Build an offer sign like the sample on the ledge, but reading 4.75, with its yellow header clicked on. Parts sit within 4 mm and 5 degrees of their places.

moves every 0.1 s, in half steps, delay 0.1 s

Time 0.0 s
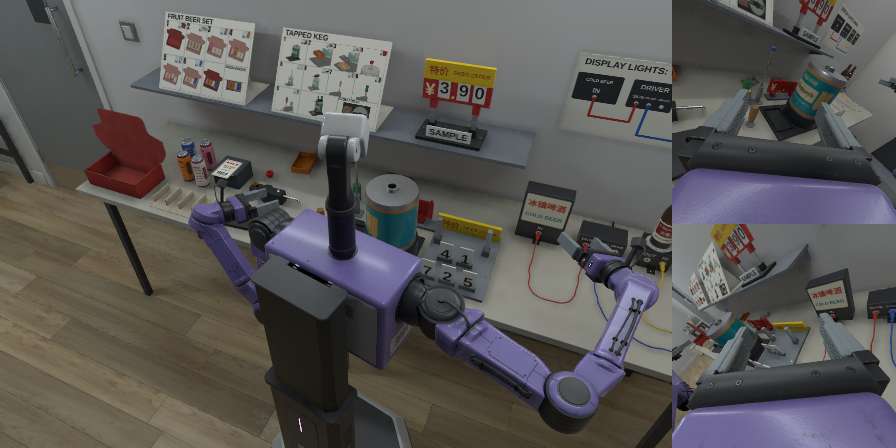C542 R648729483481516597593535513094e601725369 L441745556587507548549480415094e442794486

hold
R500496500 L500496500
R500486500e500486500 L500486500e500486500
R500470500e500470500 L500472500e500470500
R500454500e500454500 L500456500e500454500
R500442500e500448500 L500442500e497448505
R500436500e500446500 L500436500e496446509
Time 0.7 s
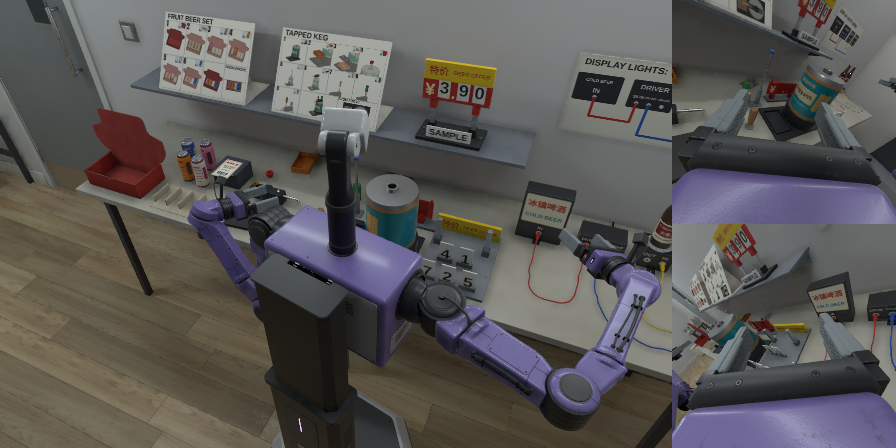C542 R648725483481515597593535513094e601721369 L442741556587507548549480415094e442790486

R500438500e500446500 L500438500e497446507
R500442500e500446500 L500442500e499446504
R500444500e500446500 L500444500e500446502
R500446500e500446500 L500446500e500446500
R498448500e500446500 L498448500e500446500
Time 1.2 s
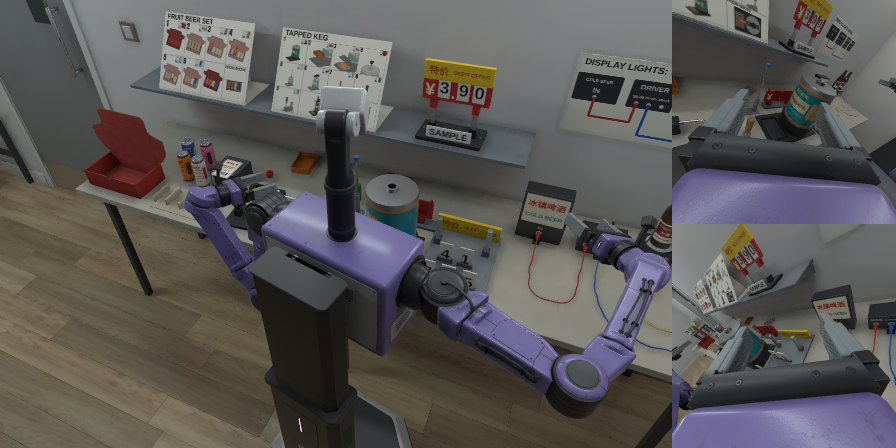C542 R648712483481516597593535513094e601710369 L442728556587507548549479415094e441779487

R498450500e500446500 L498450500e502446498
R500446500e500446500 L500446500e500446500
R500446500e500446500 L500446500e500446498
R500446500e500448500 L500446500e500446498
R500452500e500446500 L500452500e503446495
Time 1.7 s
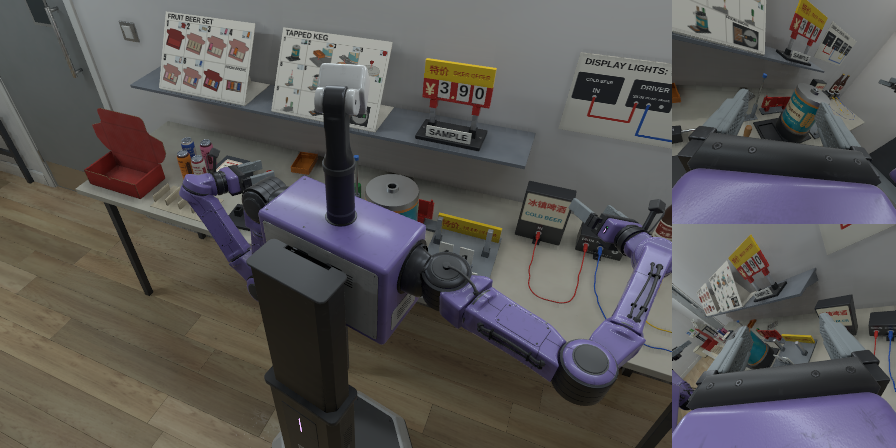C542 R648701483481515597593535513094e601698369 L441716556587507548549480415094e441767487

R500460500e500448500 L500460500e506446488
R500474500e500462500 L500474500e506462490
hold
hold
hold
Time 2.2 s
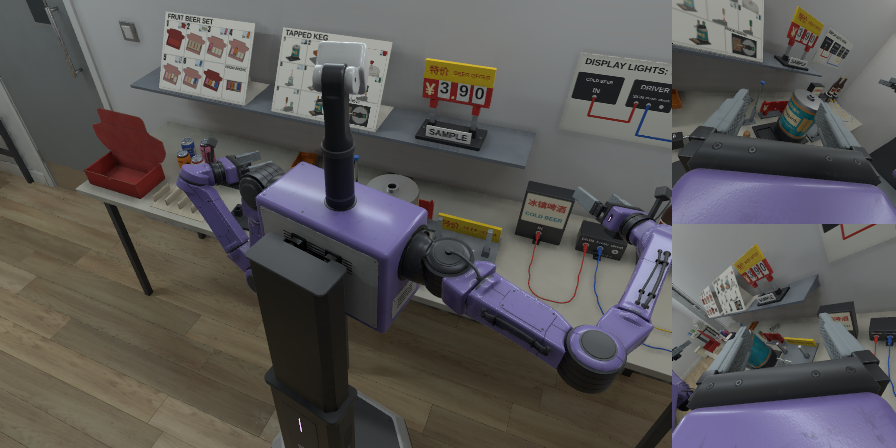C542 R648693483481516597593535513094e601689369 L441709556587507548549480415094e442758486

hold
R500496500
R502490502505504503500
R507484505509510504500
R512476508514516509500
R519468510517520513500
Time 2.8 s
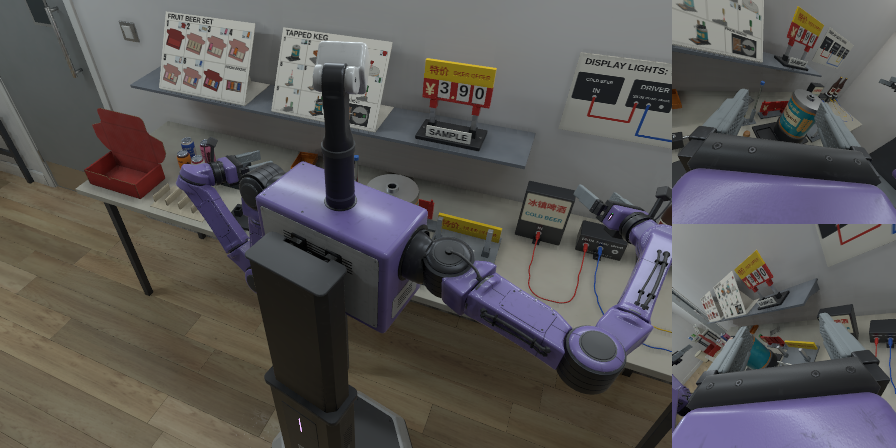C542 R649692484483512598593536511094e601689369 L442709556587507548549480415094e442758486

R527462508522526516500e490500490
R534460505523534519500e484496485
R543462498524540523500e482496484
R550468493523546528500e479496480
R558478485521552528500e480498482
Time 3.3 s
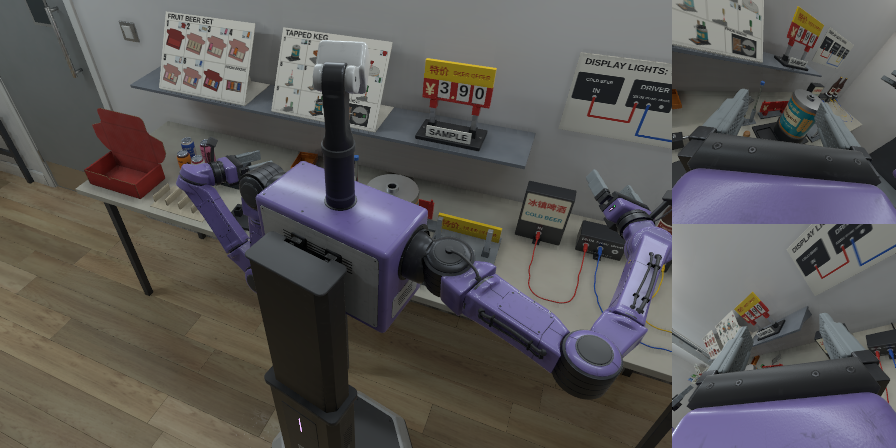C542 R655684485505496600588547497094e599689367 L442709556587507548549480415094e442758486

R567488470514558526500e475500479
R574498455504564520500e472500478
R576510438493568516500
R569530425481568515500e468488478
R555554418467564518500e469490480
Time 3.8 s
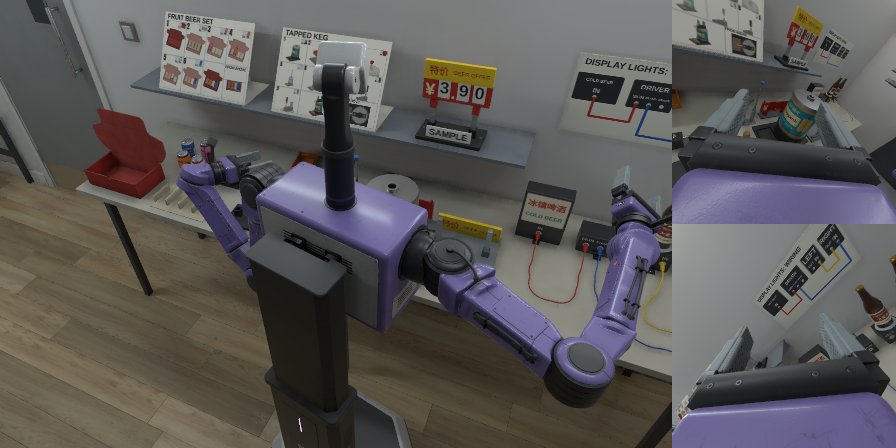C542 R670683477548495588571561465094e594689363 L442709556587507548549480415094e442758486

R533574412454558523500e469492480
R510588409440546526500e468488478
R487590409430534526500e469484480
R467588411424520527500e469478482 Le501498496
R446584418423506530500e473478488
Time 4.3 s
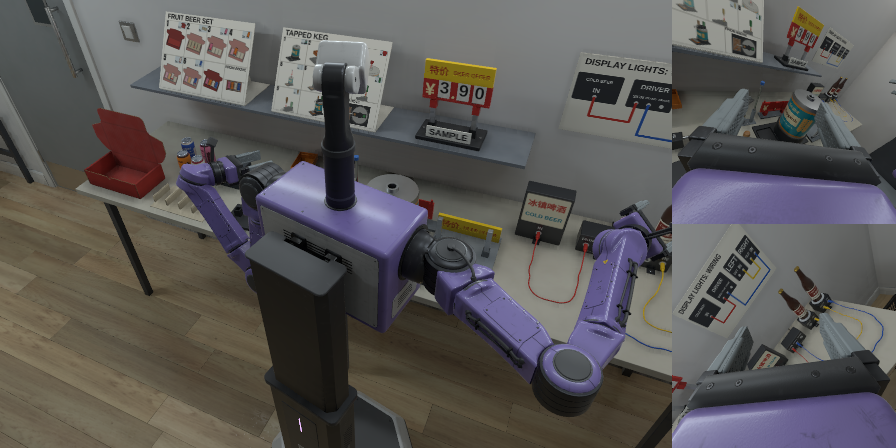C542 R675699458574532559542547422094e587686358 L442709556587507548549480415094e442758486

R430580426424494534500e475478487
R415574433428484535500e475476489
R405564442435476537500e477476491
R400554449443470538500e477478491
R400542455453468537500e480482494
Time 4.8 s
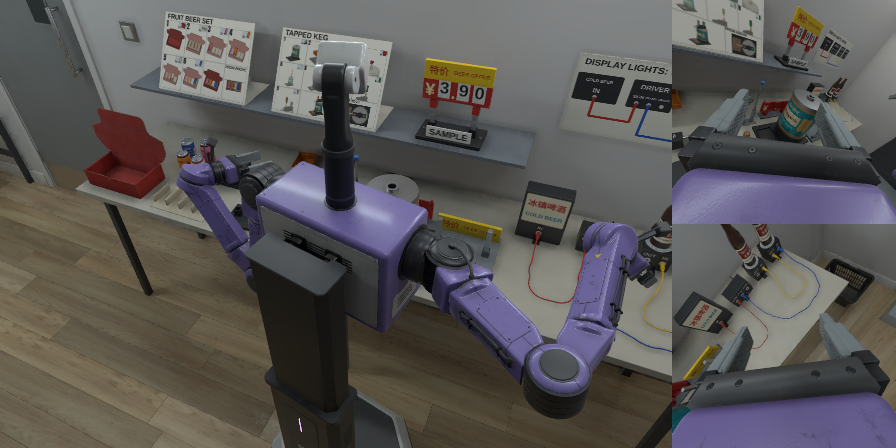C542 R659715443558573536541511410094e580682355 L441709556587507548549480415094e442758486

R405532462461468536500e482484494
R415524470468472532500e487486495
R427516478476474528500
R443512482481480523500
R460506488487486515500
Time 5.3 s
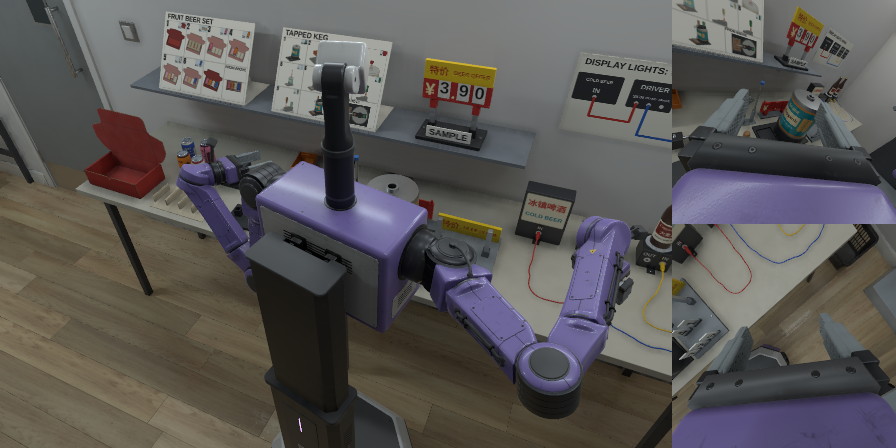C542 R640721436533591524558501419094e576679353 L441709556587507548549480415094e442758486

R478504495494492508500
hold
hold
hold
hold
B500500503
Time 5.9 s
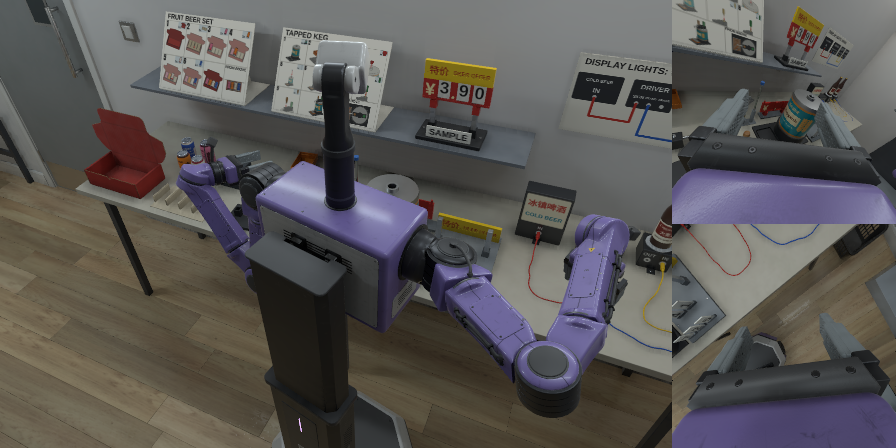C542 R636722435527594522562500422094e576677353 L441709556587507548549480415094e442758485

B500500509
B500500517
B500500525
L498500500 B500500531
B500500537
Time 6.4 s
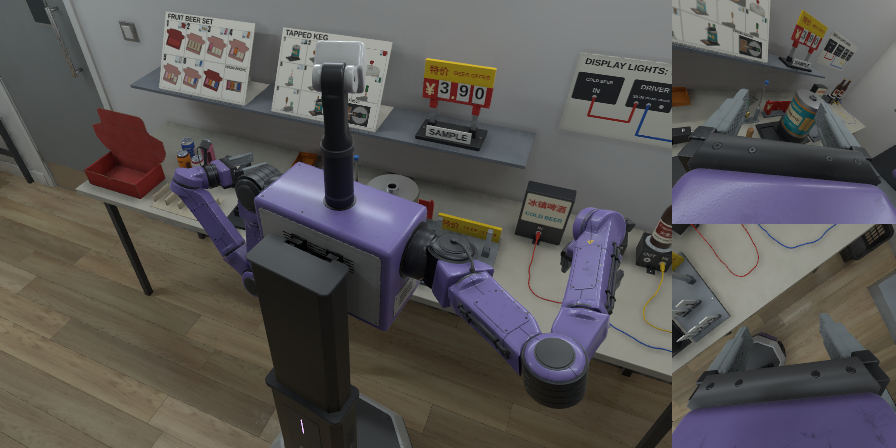C542 R637722443526594523566500425094e579677357 L436709553585507553553480418094e440758483

B500500543
R500498502 B500500550
B500500556
L498500500 B500500561
B500500566
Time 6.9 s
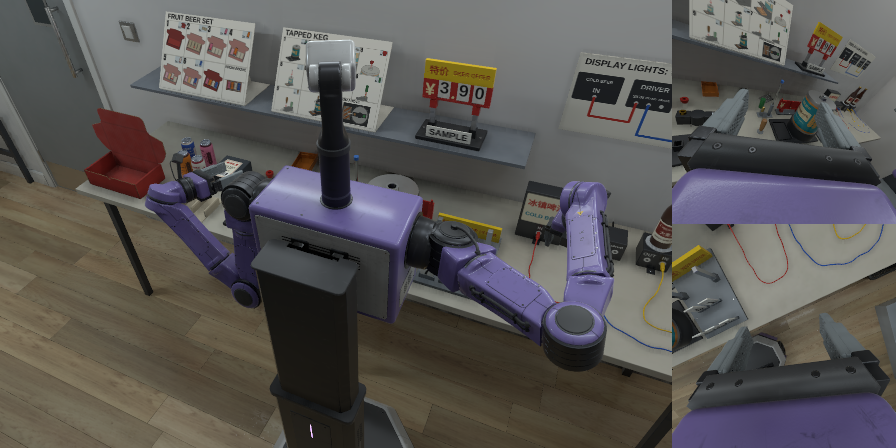C542 R635721468521594527578500438094e592677372 L417709542574507567566480428094e434758475

B500500571
B500500575
R498500502500498500500 B500500578
B500500581
L500500498 B500500584
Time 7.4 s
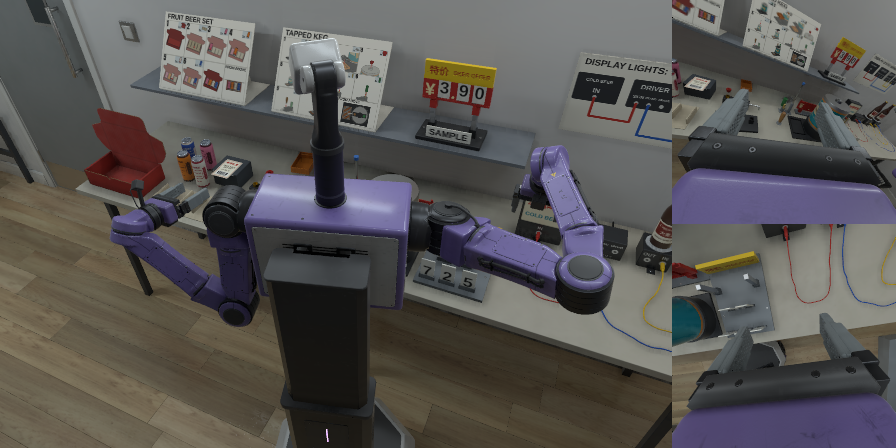C542 R623721505513594532592500461094e607677401 L393709520554507584583480448094e427758460

B500500587
R500500500 B500500588
B500500589
B500500590
B500500590
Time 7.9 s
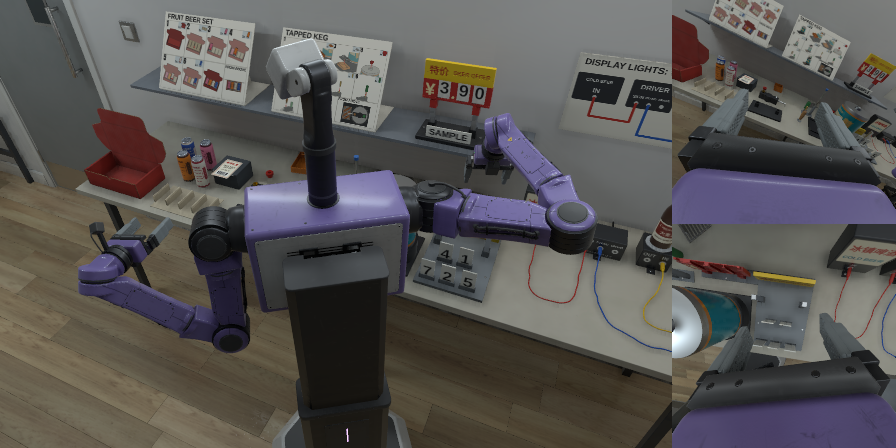C542 R597721543503594534600500491094e614677439 L374709486526507596595480476094e425758439

B500500589
B500500588
B500500586
B500500584
B500500580
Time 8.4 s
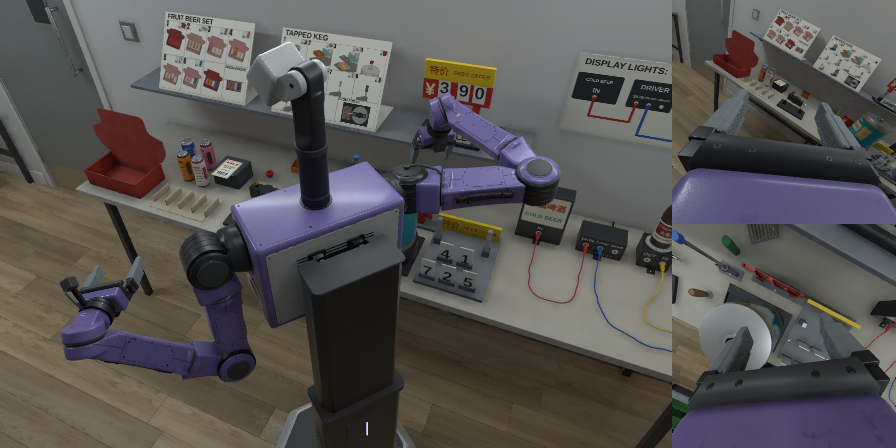C542 R560721571492594534597500523094e609677478 L367709448495507600598480507094e429758419

B500500577
B500500573
B500500569
B500500564
R502500499 L498500501 B500500559
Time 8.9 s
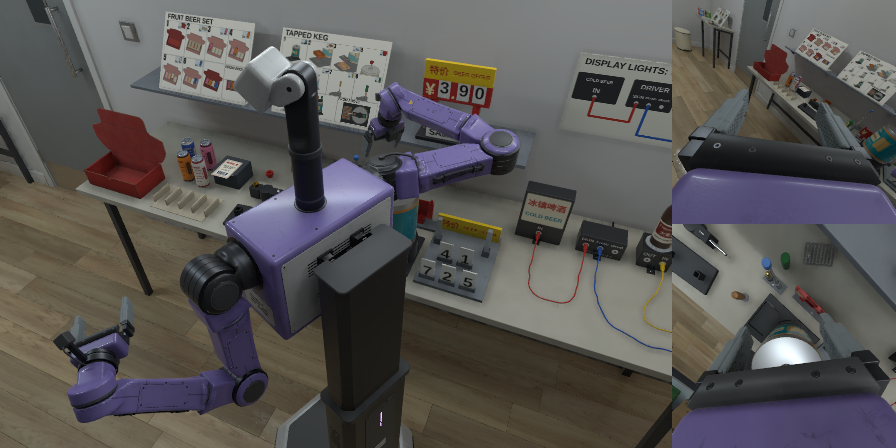C542 R524721585483594530588500548094e595677509 L370709415469507595592480532094e438758404

B500500554
B500500547
B500500541
B500500534
R502500500 L500500502 B500500528
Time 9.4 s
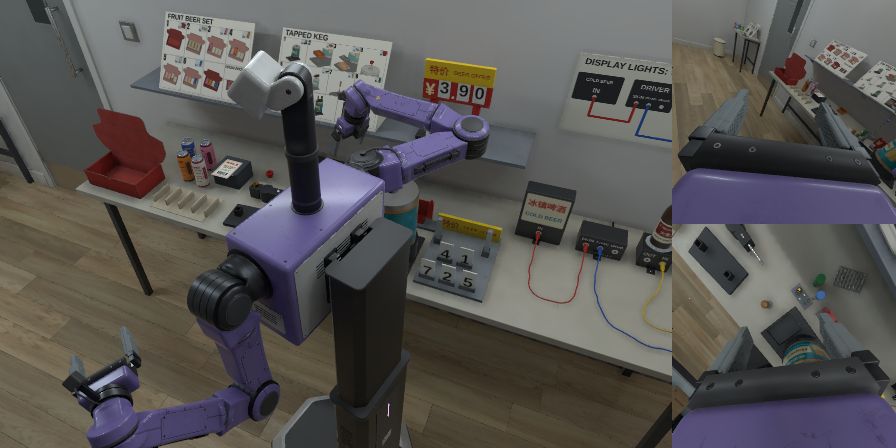C542 R498722589478594527578500562094e581677527 L376709395452507588585480548094e446758395

B500500521
B500500514
R502500500500502500500 L500500502 B500500507
B505500502
B516500500
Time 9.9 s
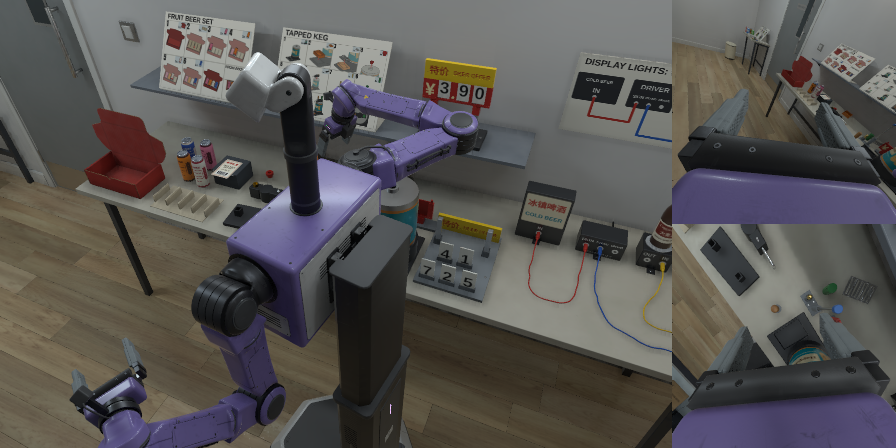C542 R490722589477594526575500566094e575677533 L379709389448507585582480553094e449758392

R498500502 B530500499
B543500500
B554500500
B561500500
B564500500
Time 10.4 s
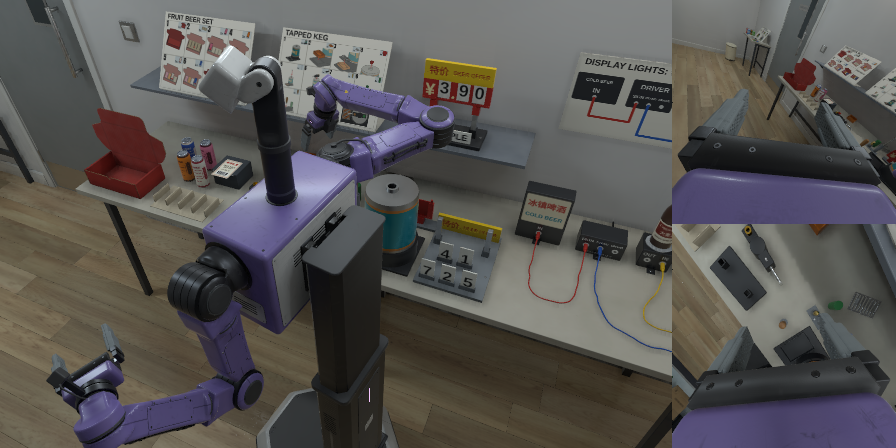C542 R474721600477594526575500566094e561677541 L362709399447507585582480553094e435758401

B562500500
B557500500
B549500500
B538500500
B523500500
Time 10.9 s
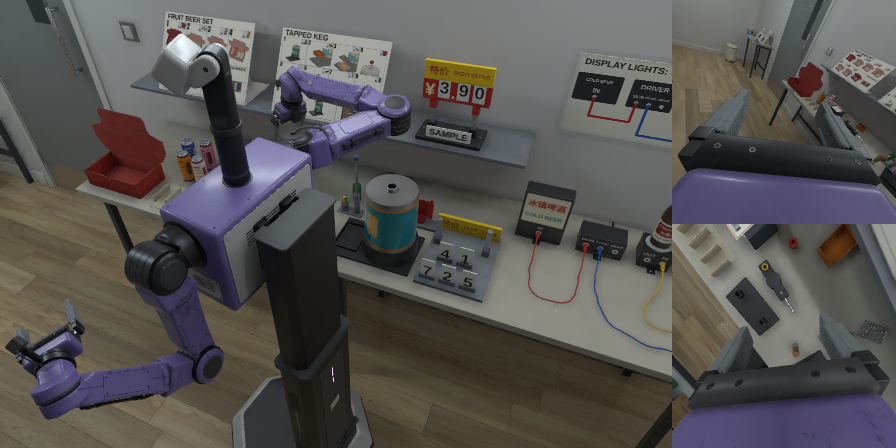C542 R449722616477594526575500566094e536677558 L337709416448507585582479553094e410758418

B509500499
B501500494
B499500484
B499500472
L495500505 B500500462
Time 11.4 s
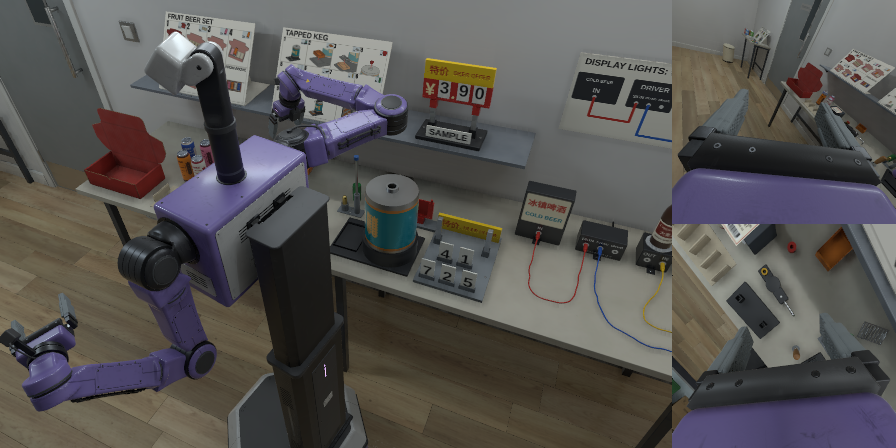C542 R451721617478594527577500564094e532677560 L334709420450507586584480550094e404758422

R499502504 B500500453
B500500444
B500500436
R505498496 L502500499 B500500430
B500500424
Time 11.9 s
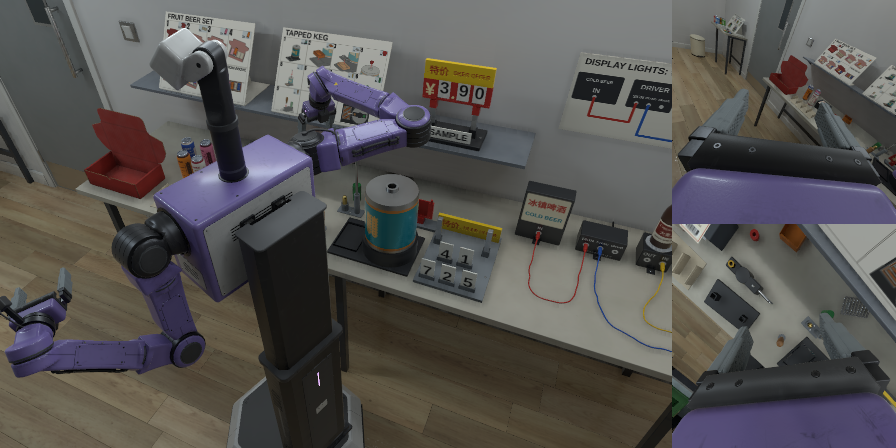C542 R479721614483594530588500548094e547677543 L326709443467507594592480533094e396758430

B500500420
R500500500 B500500417
B500500415
B500500415
B500500416
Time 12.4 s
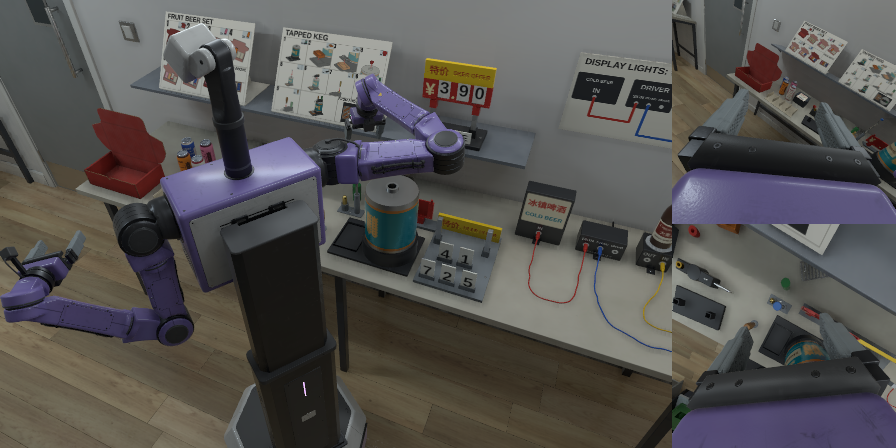C542 R519721599493594534598500521094e563677511 L322709479496507600598480505094e386758446

B500500419
B500500422
B500500428
B500500434
B500500442
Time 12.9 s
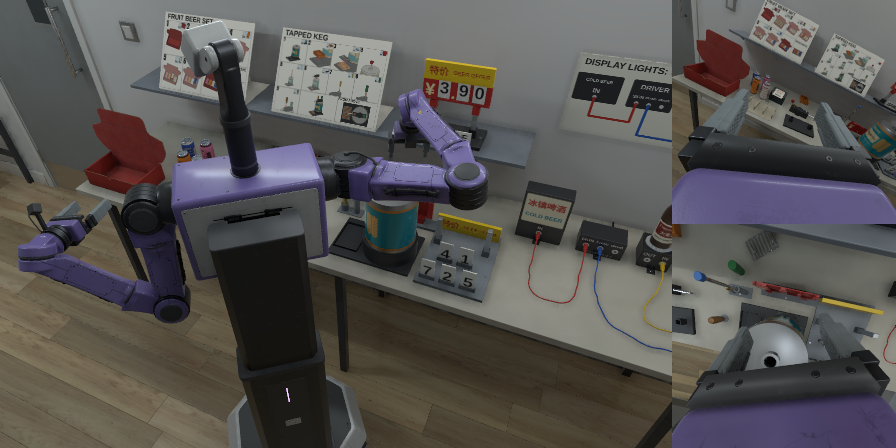C542 R551721574502594535600500493094e569677476 L329709513524507597595480478094e382758464

R499500502 B500500450
B500500460
L498500499 B500500469
R497500501 B500500480
L499500497 B500500490
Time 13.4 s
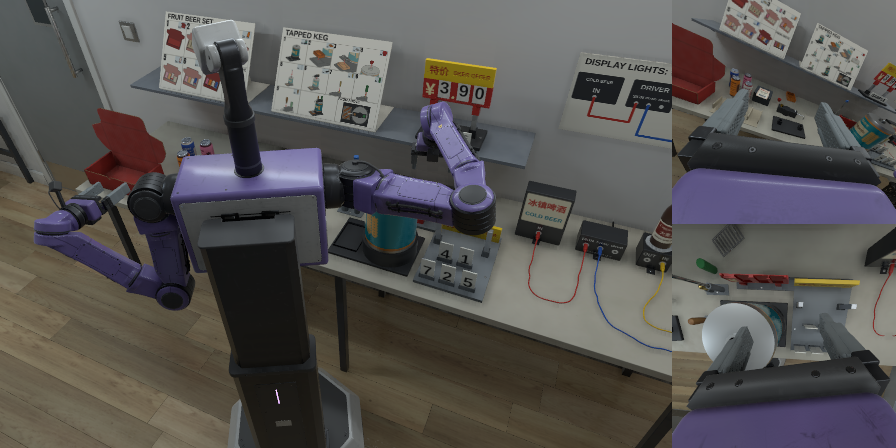C542 R565721556508594534597500478094e568677456 L337709530538507592591480464094e381758475

R496500503 L499500497
hold
hold
hold
hold
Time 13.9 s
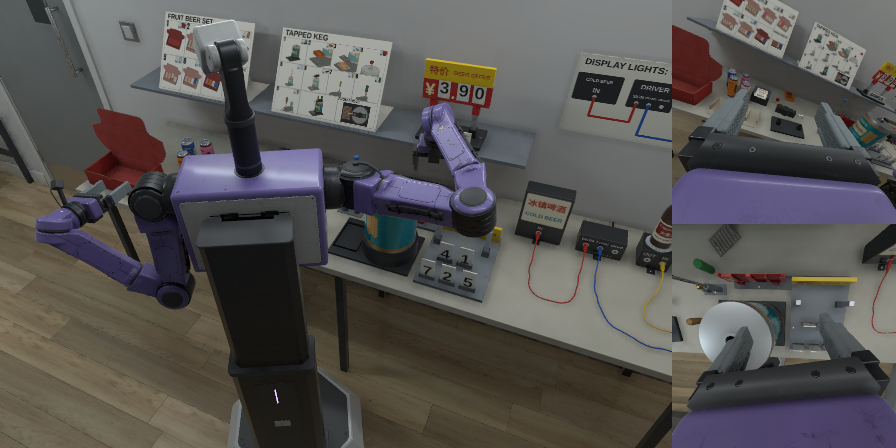C542 R566722556508594534597500477094e568677454 L338709531539507592591480463094e381758475

E495500
E476501
E445501
E410502
E380503
E362503
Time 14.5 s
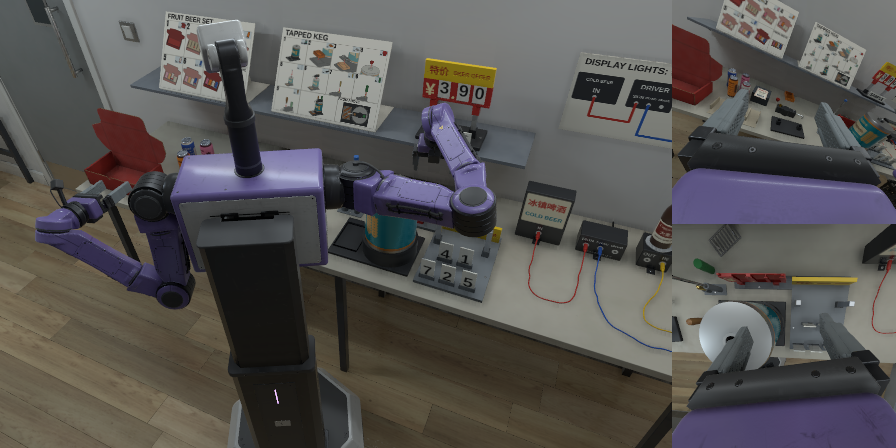C542 R566721556508594534597500477094e568677454 L338709531539507592591480463094e381758475

E357503
E368503
E393503
E429502
hold
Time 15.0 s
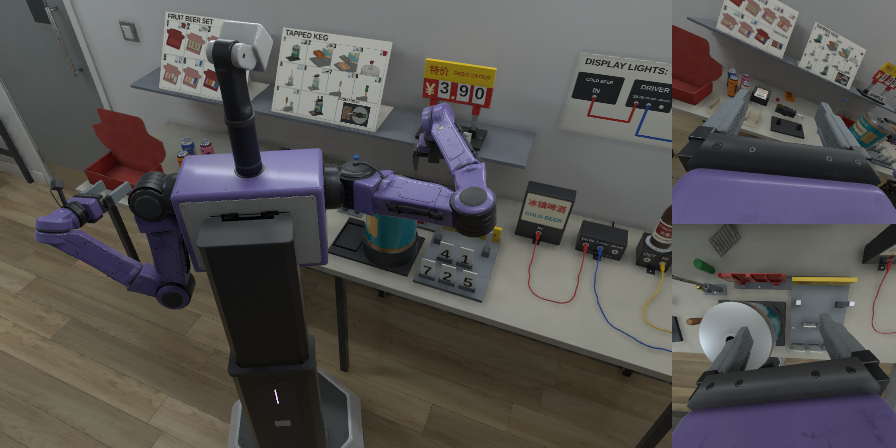C542 R566722556508594534597500477094e568677454 L338709531539507592591480463094e381758475

hold
hold
hold
hold
hold
R526524493496504493460
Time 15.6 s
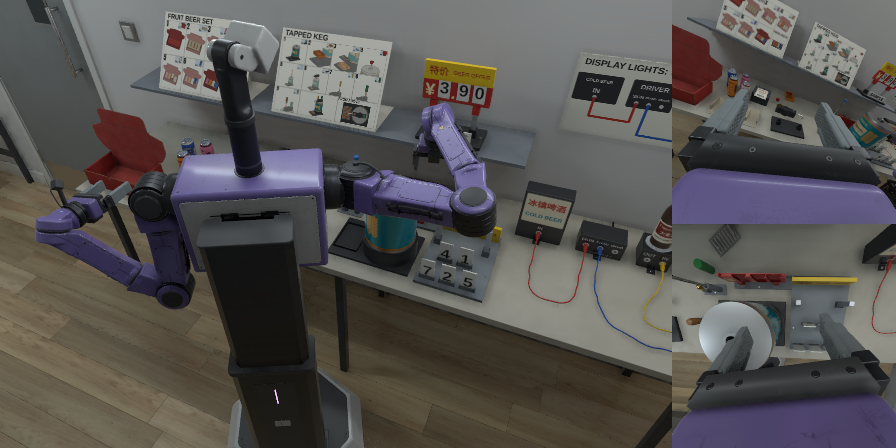C542 R566722556508594534597500477094e568677454 L338709531539507592591480463094e381758475

R555550487491508489460
R583574482488514484460
R594584482487516482486
R598590479489516486500
R598592479493514488500e506498510
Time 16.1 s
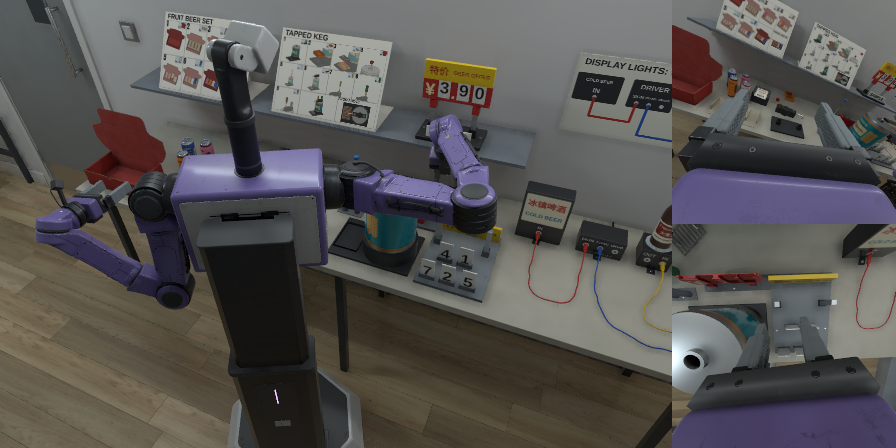C542 R579734553518595526595490470044e569676454 L338709531539507592591480463094e381758475

R598592479497512495500e506502510
R596592480503512501500
R597588482509510506500
R597586482512510511500
R594588484515506512500
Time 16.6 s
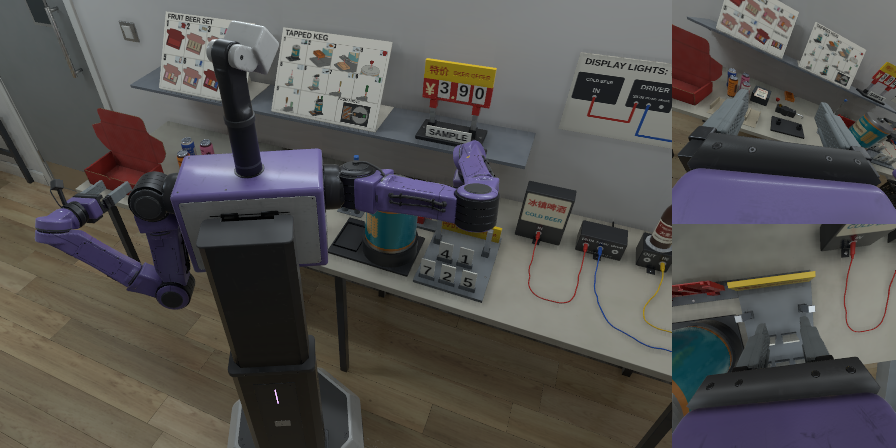C542 R600753549521595524592490462044e570678457 L338709531539507592591479463094e381758475

R583588486513506513500
R560582491511504510500
R536568494
R515544498
hold
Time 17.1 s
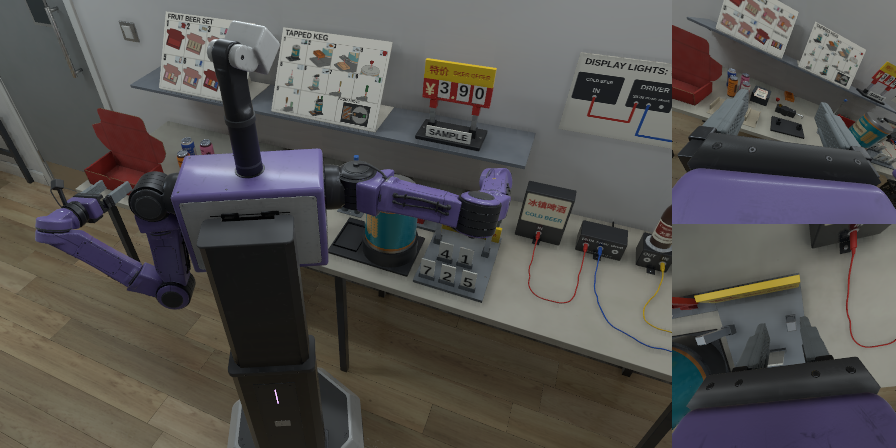C542 R614770547514594530591500458044e572685460 L338709531539507592591480463094e381758475

hold
hold
hold
hold
R503524498
R507548496503500501500
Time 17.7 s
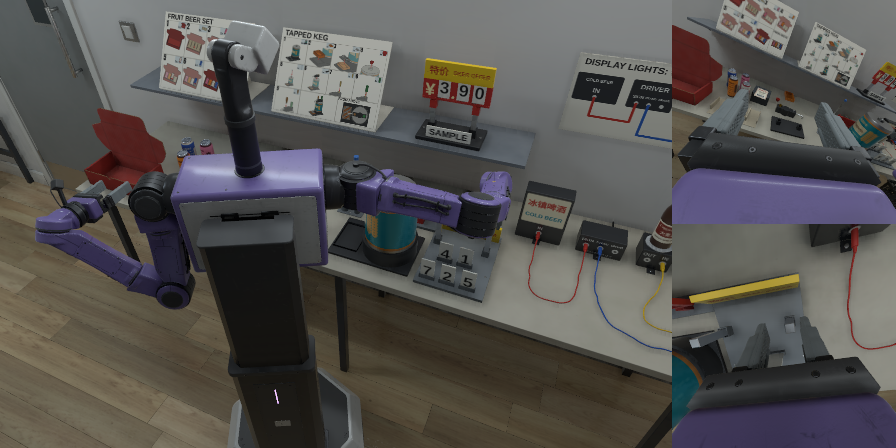C542 R614772547515594531591500458044e573686461 L338709531539507592591480463094e381758475

R509562495
R510558496
R506536499
R503518498
hold
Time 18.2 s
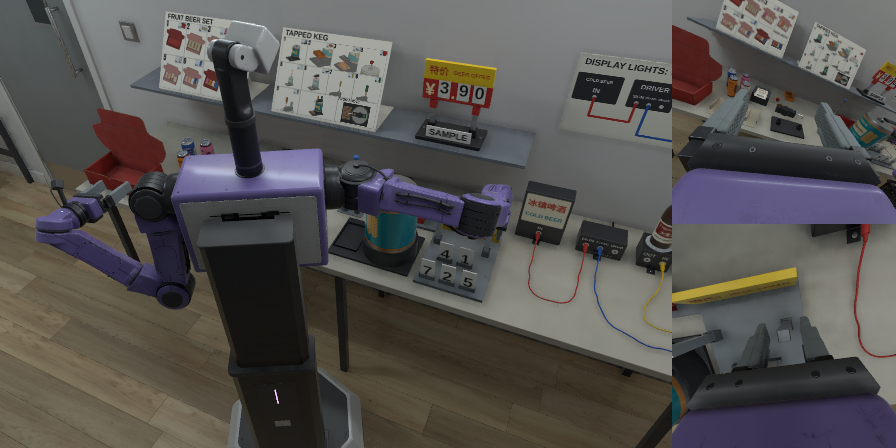C542 R615782547514594532591500458044e574690464 L338709531539507592591480463094e381758475

R499500498500500500460
R500498500500500500460
R500500500500500500474
Re501490502
R500496500
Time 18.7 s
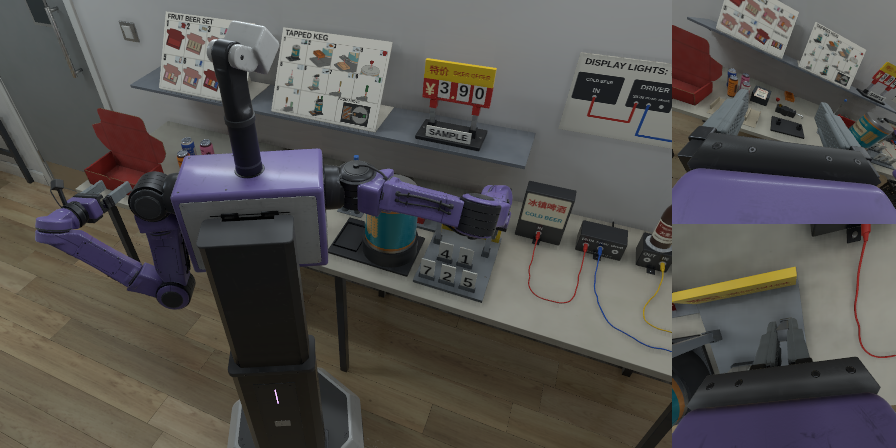C542 R615782546514594532591500458015e574690464 L338709531539507592591480463094e381758475

R500476500
R500452500
R500432500
R497426502
R484426512
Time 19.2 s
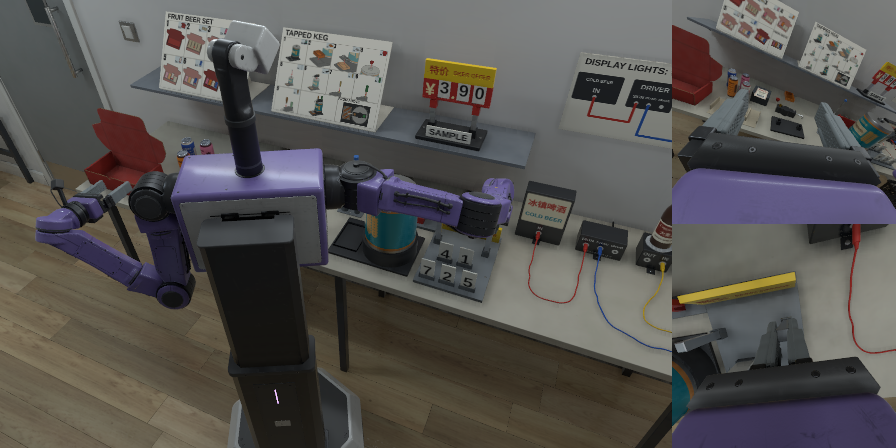C542 R616775546514594532591500458015e573687462 L338709531539507592591480463094e381758475

R468432524497500499500
R449436539
R434442550
R421444558499498498500
R412446564498498497500
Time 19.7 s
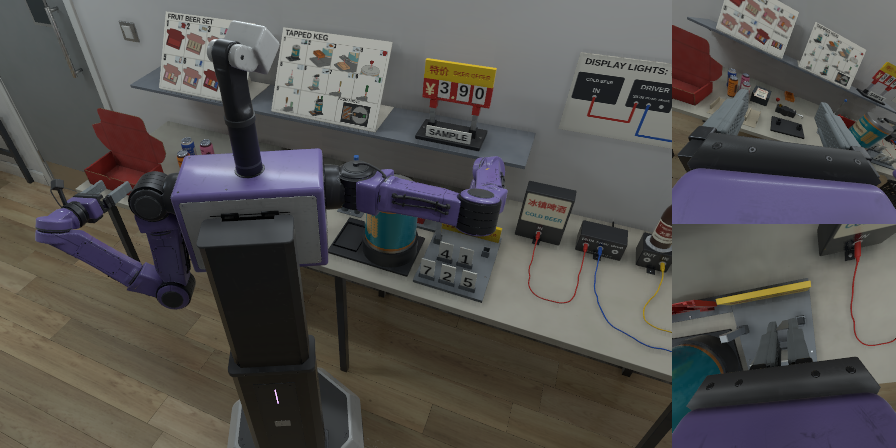C542 R607761553515594531591499458015e572684460 L338709531539507592591480463094e381758475

R404448569496498498500
R400450574496500498500
R398450575496500498500
R395448574
R393444571497498499500
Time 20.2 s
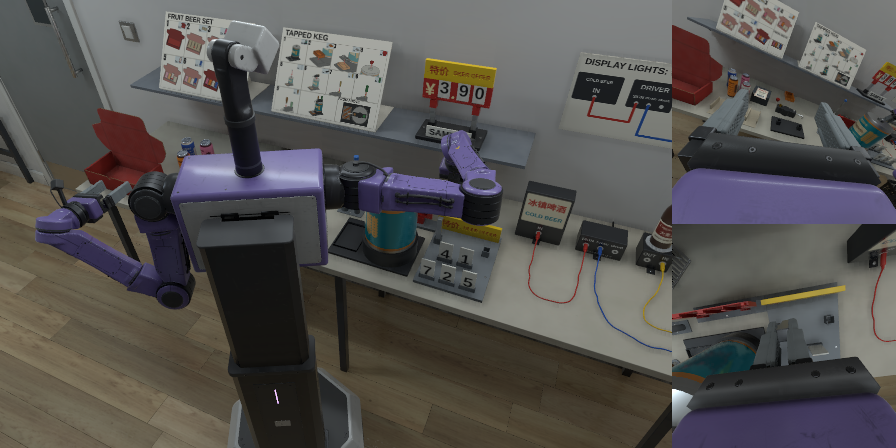C542 R586750567517594529591496459015e575683468 L338709531539507592591480463094e381758475

R392442569
R392440565499498503500
R391440563502498503500
R390438558501496506500
R388436555501496506500
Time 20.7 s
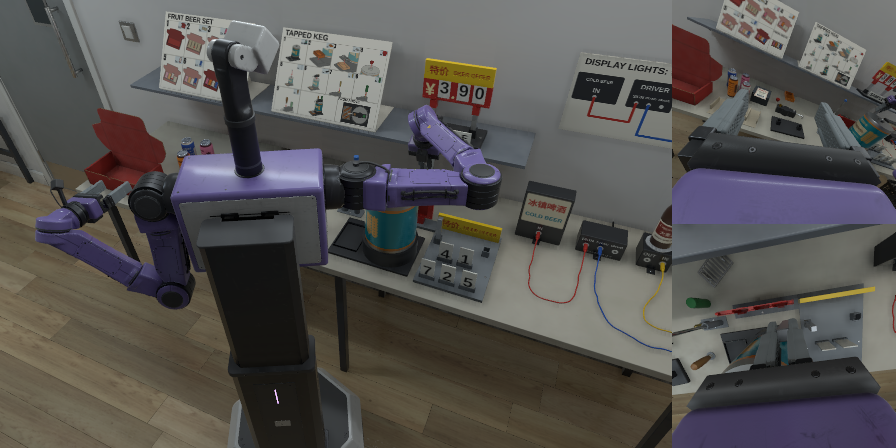C542 R563737581516595528592497460015e579684484 L338709531539507592591480463094e381758475

R385434550503496508500
R383436547503496508500
R380438541503496508500
R377440536503496508500
R374446529503496508500e477498596
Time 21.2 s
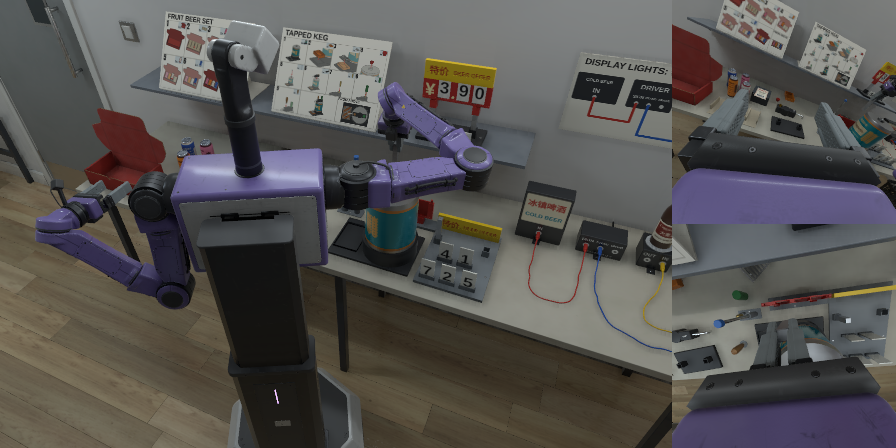C542 R539724591510595530593502463015e578685503 L338709531539507592591480463094e381758475

R370452522503496508500e471500598
R366460512501496509500
R362468505501496509500
R363484500
R363500500503498505500
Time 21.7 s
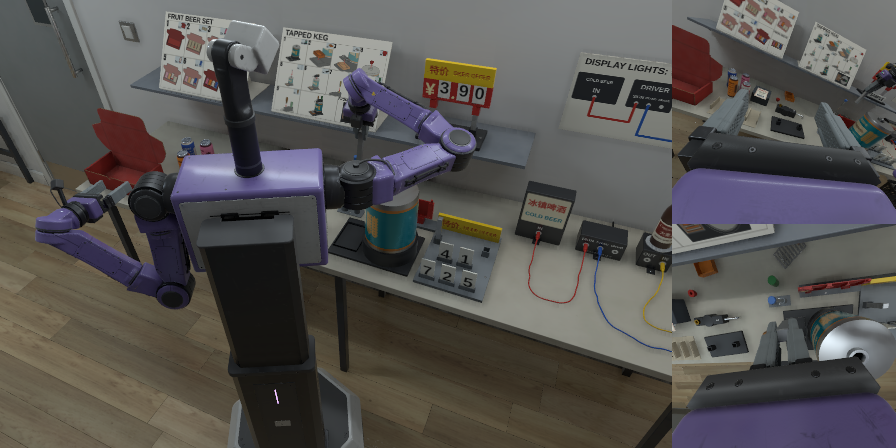C542 R510715595504595531593508465015e572684523 L338709531539507592591480463094e381758475

R365522499502498503500
R368540499501498502500
R372554499500498500500e425522584
R378564500501498497500e419528578 Le500500500
R382572500501498497500e413532573
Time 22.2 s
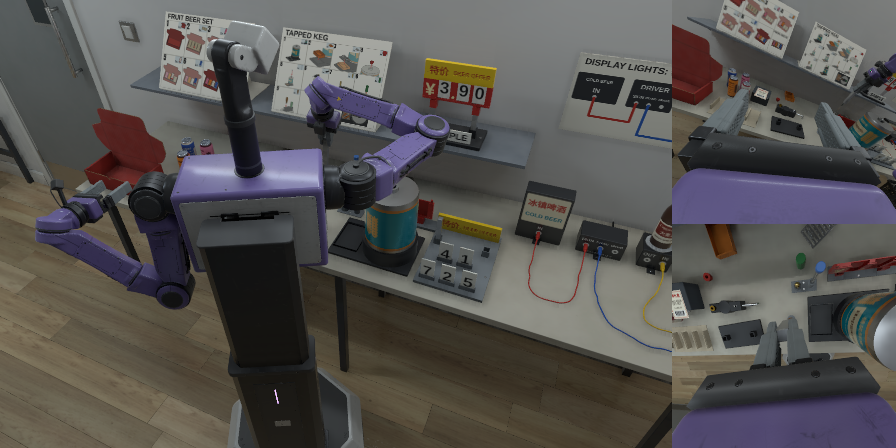C542 R482721594503595532594509466015e558685542 L338709531539507592591480463094e381758475

R387576500501498494500e409534566
R390584500e408536557
R392586501501500494500e402538551
R395590501501500494500
R397592500501500494500
